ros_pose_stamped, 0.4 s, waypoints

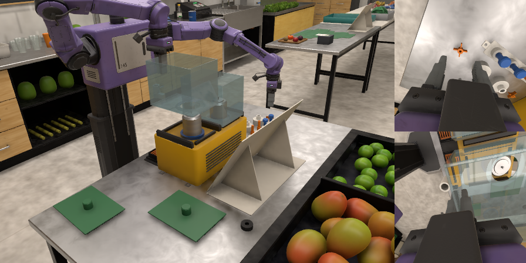R 370 -66 389, 0 0 -100, 100 0 0, 7. L 522 549 90, 0 1 -100, 40 -92 -1, 54. Base. Camera 1238 -884 718, -58 68 -45, 77 64 -4
right_pose: {position: {x: 0.3697, y: -0.0657, z: 0.3894}, orientation: {x: -0.706, y: -0.709, z: 0.000, w: 0.000}}
right_gripper: {position: 0.0073}
left_pose: {position: {x: 0.5218, y: 0.5487, z: 0.0903}, orientation: {x: -0.979, y: -0.202, z: 0.000, w: 0.007}}
left_gripper: {position: 0.0539}
base: {forward: 0.0000, left: 0.0000, turn_left: 0.000}

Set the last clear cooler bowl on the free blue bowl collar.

right_pose: {position: {x: 0.3742, y: -0.0644, z: 0.3346}, orientation: {x: -0.706, y: -0.709, z: -0.006, w: -0.005}}
right_gripper: {position: 0.0000}
left_pose: {position: {x: 0.5211, y: 0.5487, z: 0.0908}, orientation: {x: -0.979, y: -0.202, z: 0.000, w: 0.007}}
base: {forward: 0.0001, left: 0.0000, turn_left: 0.000}
